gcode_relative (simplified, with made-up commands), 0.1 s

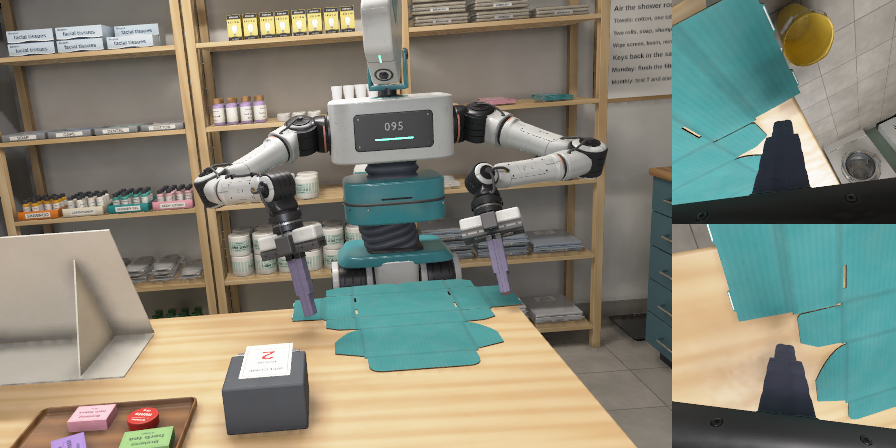R 558 -234 41, 21 18 -96, 30 92 24, 0. L 524 175 42, 60 3 -80, 25 94 22, 0. Base. Camera 1736 -170 497, -97 0 -23, 2 100 -7

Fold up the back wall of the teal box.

T1 G91 G1 X3.4 Y0.2 Z-0.7 A2.4 B1.7 C-2.6 S0.2
T2 G91 G1 X-1.8 Y-0.2 Z0.7 A1.8 B-2.7 C-2.8 S0.0
